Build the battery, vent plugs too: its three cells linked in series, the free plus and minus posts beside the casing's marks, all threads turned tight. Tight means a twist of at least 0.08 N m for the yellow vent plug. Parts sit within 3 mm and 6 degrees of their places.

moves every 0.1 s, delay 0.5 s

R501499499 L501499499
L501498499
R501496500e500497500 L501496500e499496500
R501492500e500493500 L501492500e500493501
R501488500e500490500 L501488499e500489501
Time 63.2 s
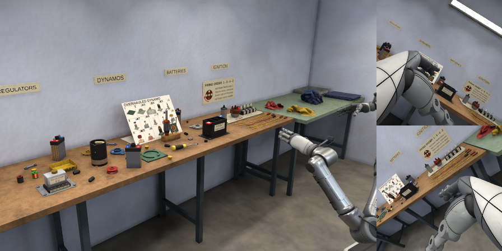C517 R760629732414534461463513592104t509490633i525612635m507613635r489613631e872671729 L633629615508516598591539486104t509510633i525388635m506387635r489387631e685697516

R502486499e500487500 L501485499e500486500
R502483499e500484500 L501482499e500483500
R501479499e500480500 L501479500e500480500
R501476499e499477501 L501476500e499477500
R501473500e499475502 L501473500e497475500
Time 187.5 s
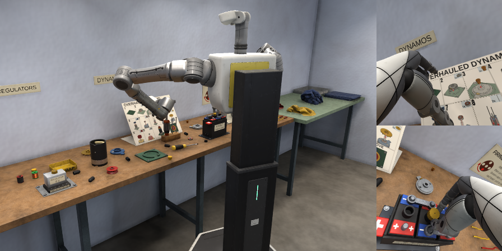C517 R550644778498600498469501595005t516536633i517565634m507548567r489547560e628535761 L432624741462569562566567466073t509510633i517390635m507453580r489456571e414561650

R498493499t499498500
R499486498t500501500i500498500
R499478492502498502500t499497500i500500499e504485499
R497474482504495504500t499494500i500504500m500500502r500499503e507486499
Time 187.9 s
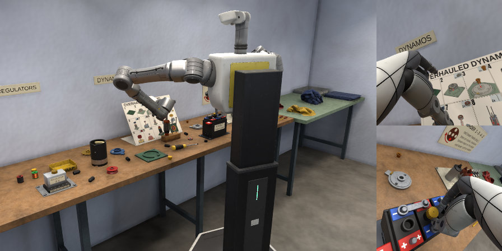C517 R550643777500600499514501599006t516535633i517567635m507548567r489547560e618540762 L432624740462569562566567466073t509510633i517390635m507453580r489456571e414561650

R494478468508490507500t499493500i500506500m500497505r500498506e510500500
R492487454511485510500i500505501m500499507r500497507e515529500
R491494446514483512500i500503501m500500507r500498507e516551500 Le500501501
R489495444515483513500m500501507e510562498
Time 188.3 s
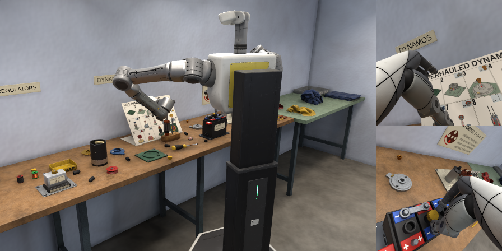C517 R549640777500600500514500599009t516533634i516569635m507548568r489547560e617538762 L431624740462569562566567466073t509510633i517390635m507453580r489456571e414561650

R488496443516483513500t500499501m500500502r500500503e500564495
R488497443517483512500m500500502e495569490
R489501445518484511500m500500502e493572485
R490505450519485511500e493569481
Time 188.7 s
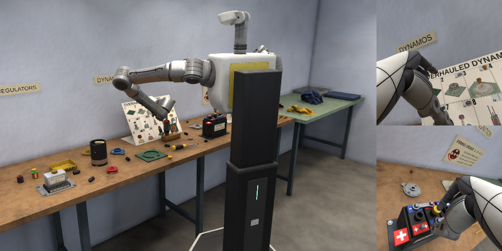C517 R545632763488599511498488599018t515526634i517575635m507547574r489544567e621539762 L431624740462569562566567466073t509510633i517390635m507453580r489456571e414561650

R494512464517487509500e499554480
R498519480513490507500e509538483
R501517492508494504500e512522489
R502509498504497502500
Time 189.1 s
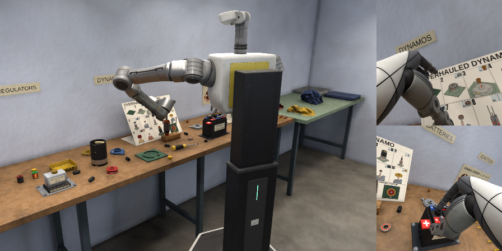C517 R539630741467590528479464591020t514525634i517576636m507547578r489543571e622565760 L431624740462569562566567466073t509510633i517390635m507453580r489456571e414561650

R501502499
hold
hold
hold
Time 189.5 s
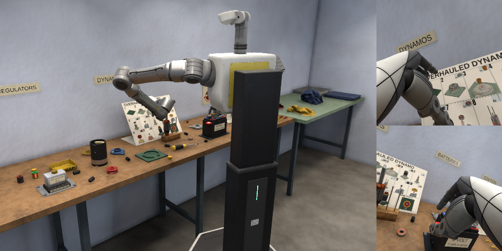C517 R536635729452578540471443577020t514525634i517576636m507547580r489543571e622588753 L431624740462569562566567466073t509510633i517390635m507453580r489456571e414561650

B500501501
B498508507
B495519517
B492533528
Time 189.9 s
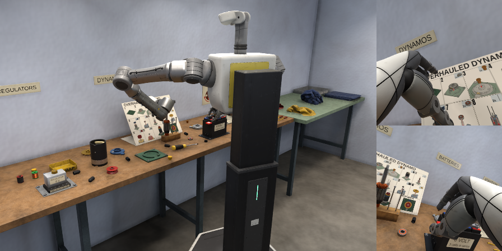C517 R536636729451577541470441575020t514525634i517576636m507547580r489543571e623591752 L431624740462569562566567466073t509510633i517390635m507453580r489456571e414561650

B489544539
B486553547
B483559552
B482563555
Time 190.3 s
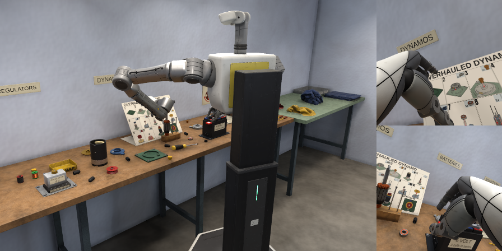C517 R534637728450577540470441575020t514525634i517576636m507547580r489543571e622591751 L429624738461569561567567467073t509510633i517390635m507453580r489456571e413561648

B482562555
B484559553
B486553547
B488544539
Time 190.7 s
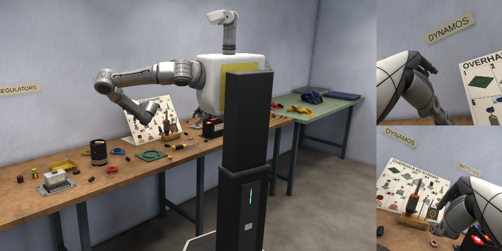C517 R506636711446577534461441571020t514525634i517576636m507547580r489543571e594591746 L400624708455569556570567475073t509510633i517390635m507453580r489456571e397561621

B491533530
B495521519
hold
hold
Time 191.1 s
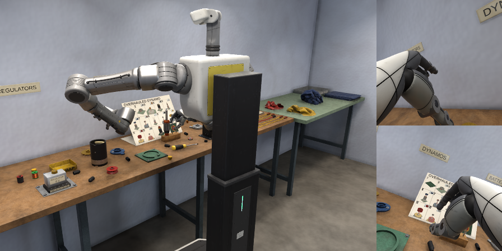C517 R473636682442577525450441564020t514525634i517576636m507547580r489543571e554591731 L369624664447569549573567486073t509510633i517390635m507453580r489456571e379561577

hold
hold
hold
hold
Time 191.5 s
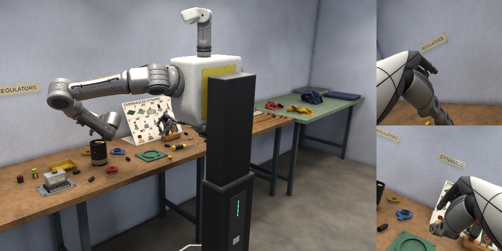C517 R458636667440577521445441560020t514525634i517576636m507547580r489543571e533590721 L356624641443569545574567492073t509510633i517390635m507453580r489456571e372561552

hold
hold
hold
R505507499498501496500e508506499 L495503498499499498500t501495501i500502501
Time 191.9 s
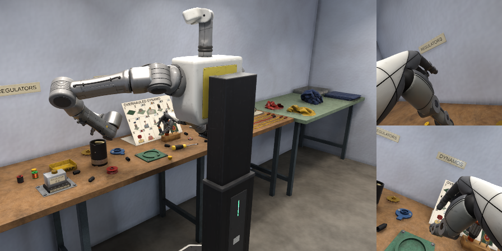C517 R459637669440577521446441560020t514525634i517576636m507547580r489543571e532591720 L357624642443569544574567492073t509510633i517390635m507453580r489456571e372561551

R509516497496501490500e519513498 L486509494498499495500t501492501i499506501
R514526496493502485500e527519495 L476515490496498492500t502490500i500509500
R517532496492502481500e523516495 L470519488494498490500t502490500i500509500
R519538496491503478500e513510496 L465523488493497488500t502490500i500509499
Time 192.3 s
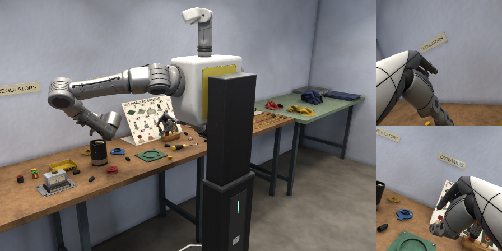C517 R459636668440577521446441560020t514525634i517576636m507547580r489543571e532591720 L356624642443569545574567492073t509510633i517390635m507453580r489456571e372561551

R519541496490503476500e504504498 L461525487493497487500t502490500i500509500
R518540495491503477500e500503498 L459526487493497487500t502489500i500510500
R516535496492502479500e497502498 L459526486492496487500t502489500i500510500
R514527497494502483500e496501499 L460526486491496487500t502489500i500511500
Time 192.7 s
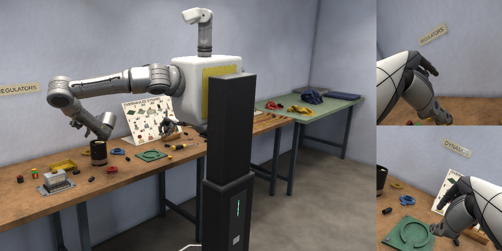C517 R463645667454587516439455565020t514525634i517576636m507547580r489543571e538596719 L349630639448575540580560491058t510500634i516399636m507453580r489456571e372560548

R511519498495502488500 L460526486491496487500t502491500i500511500
R506510499498501494500 L460526486492496487500t501493500i500505500
R503503499 L459526486492496488500t500501500i500504500e499504520
R502500499500500499500 L459527486491496488500t500499500
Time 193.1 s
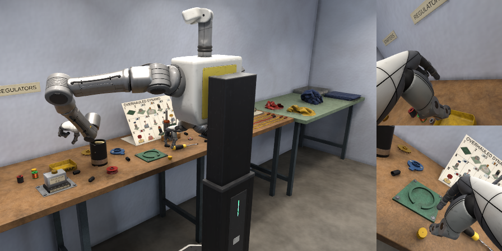C517 R471662665485599505432486572020t514525634i517576636m507547580r489543571e542599717 L333642633462587530590543489039t512487634i516411636m507453580r489456571e372556545

R501499500 L460526487490496488500t499500500i500503500
L464524488491496489500t501492499i501509498m500500498r500500498
L469519491493496492500t500499500i499500500m500500501r500501500
L477514493494497494500t500500501m500500501r500500501
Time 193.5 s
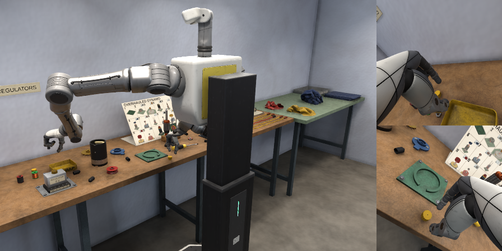C517 R475670664500600500432500573020t514525634i517576636m507547580r489543571e541600717 L316654627478596518597524490023t514476634i517422636m507453580r489456571e372556548

L485510495495498496500i499496501r500500501
L493504497
L499501499
hold
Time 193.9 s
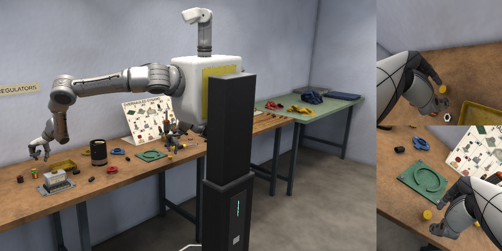C517 R475670664500600500432500573020t514525635i517576636m507547580r489543571e541600717 L300665621495600505600506494017t515473634i517428635m507453579r489456570e372560559

hold
hold
hold
R501500500 L502498499
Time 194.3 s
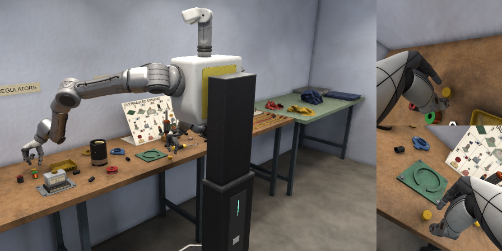C517 R475670664500600500432500573020t514525635i517576636m507547580r489543571e541600717 L294669619500600501600500496021t514475635i516424636m507453580r489457571e373565569

hold
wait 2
R497491501502499505500 L509492497501500504500
R493481502504498511500 L516485495503500509500e496487475
R490471502506498516500e502494504 L524477493506500515500e496486462
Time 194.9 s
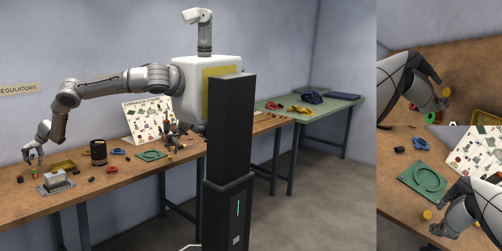C517 R475670664500600500432500573020t514525634i517576636m507547580r489543571e541600717 L294670619500600500600500496021t514475635i516424636m507453580r489457571e373565569

R487465502507498520500e501494504 L530472492509500519500e498490458
R484459504508497523500e501494503 L534468492510501522500
R482457505510497525500e499494504 L536466493511501523500
R482459505510497524500e496494503 L537465493511501524500
R484464504509497522500e495495502 L537466492511500524500
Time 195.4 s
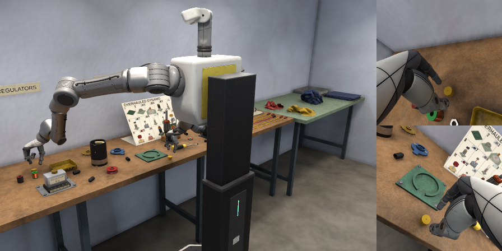C517 R473666665493600503431493572020t514525634i517576636m507547580r489543571e541600717 L297667618494600501600506496021t514475635i516424636m507453580r489457571e372562563

R488472503507498517500e496496502 L534469493511500522500
R492479502505498513500e496496502 L530472494509501520500e505517484
R496488501503499507500 L523478495507501516500
L517485495505500512500
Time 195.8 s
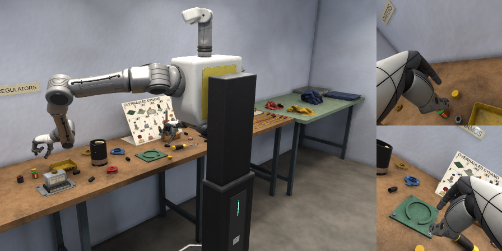C517 R465650666463592513435465567020t514525634i517576636m507547580r489543571e541598718 L308654615464592513593536499021t514475635i516424636m507453580r489457571e372558546

L510491499503500507500
hold
hold
hold
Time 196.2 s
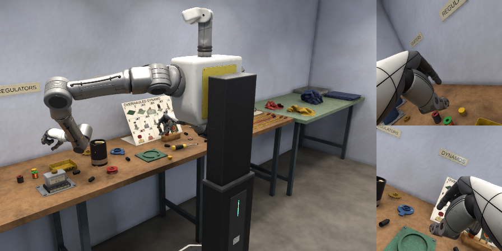C517 R459637668441579520444443561020t514525634i517576636m507547580r489543571e540596719 L321640613438574526577563505021t514475635i516424636m507453580r489457571e374560538

hold
hold
hold
hold
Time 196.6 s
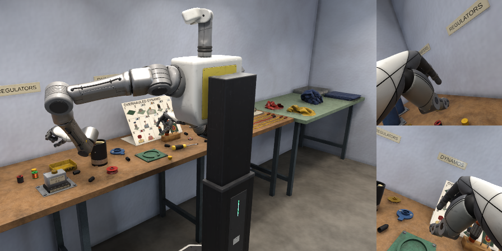C517 R458636668440577521445441560020t514525635i517576636m507547580r489543571e539596719 L325636612430566529570571508021t514475635i516424636m507453580r489457571e374563536

hold
B501501499
B504502497
B505503497
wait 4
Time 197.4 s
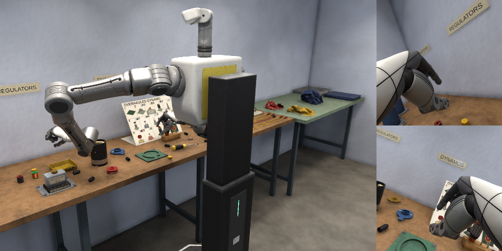C517 R458636668440577521445441560020t514525634i517576636m507547580r489543571e539596719 L325636612430566529570571508021t514475635i516424636m507453580r489457571e374563536

hold
hold
hold
hold
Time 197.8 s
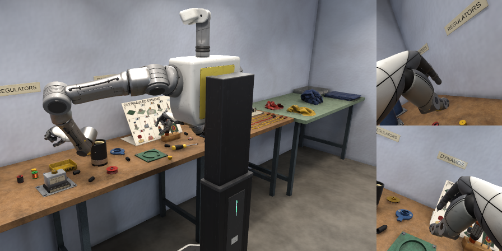C517 R457636669440577521446442560020t514525634i517576636m507547580r489543571e538596719 L323637614431566529570571508021t514475635i516424636m507453580r489457571e372563537

R502499499
hold
hold
R504505500499500497500 L497503500499500497500
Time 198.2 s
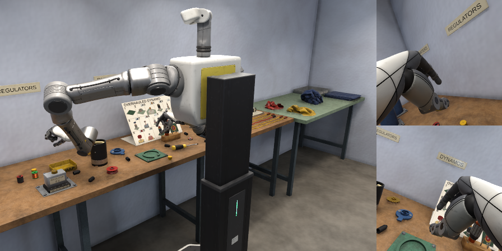C517 R457636669440577521446441560020t514525635i517576636m507547580r489543571e539596719 L324636614430566529570571508021t514475635i516424636m507453580r489457571e373563537

R507513499496501492500 L490509501497500493500
R512523498494502487500e504502499 L482516502494500487500
R516531496492503482500e504503499 L476522503492500482500
R519537496491503478500e504503499 L472527503491500479500
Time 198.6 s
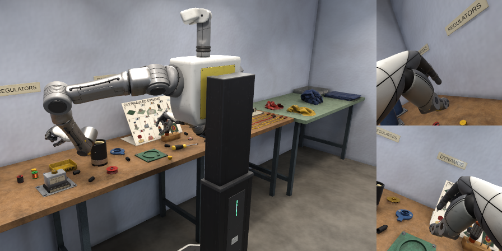C517 R457636669440577521446441560020t514525634i517576636m507547580r489543571e538596719 L323636614430566529570571508021t514475635i516424636m507453580r489457571e373563537

R520541495490503476500e503504498 L469530503490500477500
R520540496490503477500e500503498 L467532502489500475500
R518537496491503478500e498503498 L465531503489500475500
R515530497493503482500e496503498 L468529504490500477500
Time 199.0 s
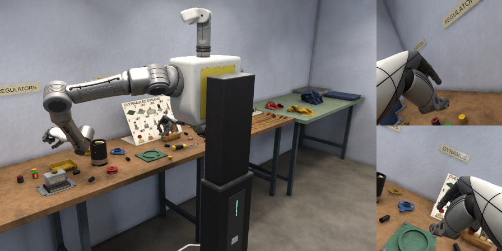C517 R460642668449584518441450564020t514525634i517576636m507547580r489543571e540597719 L319641614437573526577564505021t514475635i516424636m507453580r489457571e372562538

R512522498495502486500e496502498 L471526503491500479500
R508512499497501492500e497500499 L478521503493500483500
R504504499 L484514503495500488500
L491506502497500494500
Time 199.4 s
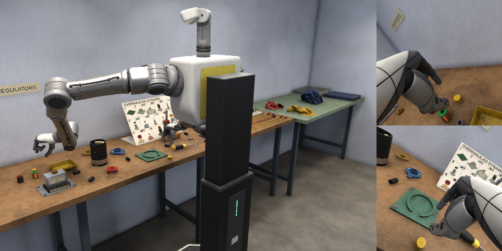C517 R469659666479597507433480571020t514525635i517576636m507547580r489543571e541599718 L307655615464592514593536498021t514475635i516424636m507453580r489457571e371560544

hold
hold
L502499499
R501500500
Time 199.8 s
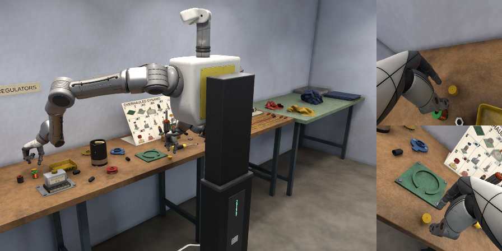C517 R474669665499600500433500574020t514525635i517576636m507547580r489543571e540600717 L296667615494600503600506495021t514475635i516424636m507453580r489457571e370562560

R498506500 L501505503
R494514499501500499500 L499513507499500500500
R493517499 L499517507
R496515499500500500500t500502500i499499500 L500515505t501497500i500502500
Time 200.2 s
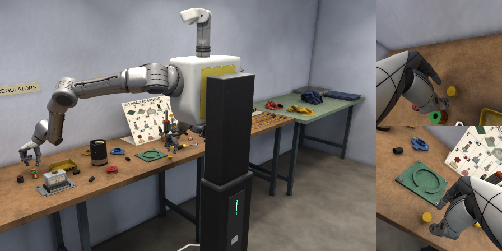C517 R474670665500600500433500574020t514525634i517576636m507547580r489543571e540601717 L293669616500600500600500495021t514475635i516424636m507453580r489457571e371564565

R499512499t501505500i500495500e498503497 L501512501t501493500i500505500
R501510499t501506500i500494500e498502498 L502509500t501493500i500506500
R501507500t501506500i500494500e499501499 L502506499t501494500i500506500
Rt501505500i500494500 Lt500498499i500502499
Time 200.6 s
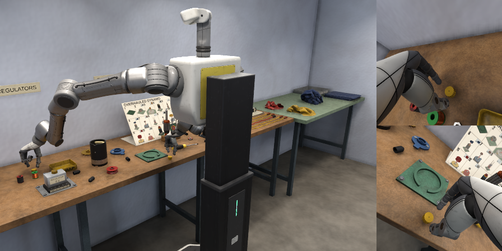C517 R473672664500600500433500574020t514525635i517576636m507547580r489543571e539602716 L293672617500600500600500495021t514475635i516424636m507453580r489457571e372567568

Rt500504499i500494499 Lt501492498i501508498m500500499r500500499
Rt501512496i502487496m500500497r500501498 Lt501485496i502514496m500500496r500500497
Rt501518494i503482493r500500497 Lt502481494i503519494r500500497
R502500500t502518494i503483494m500500496r500500497 Lt502481494m500500497r500500497
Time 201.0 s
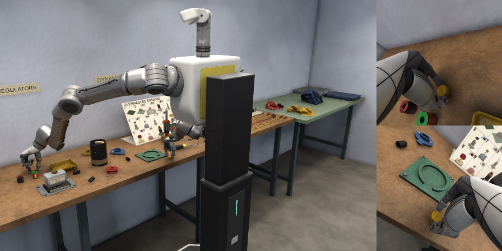C517 R471678664500600500433500574014t515530634i517572636m507547580r489543571e538604714 L292678618500600499600500495013t515469635i516428636m507453580r489457571e374574572

Rt502520493i503481493m500500497r500500497 Lt502480494i503519494m500500497r500500497
Rt501520493m500500497r500500497 Lt501480493i503520493m500500497r500500497
R501497500t501520493m500500497r500500497 L502496499t502480493m500500497r500500497
R501490500t501520493m500500497r500501497 L502489499t502479493m500500497r500499497
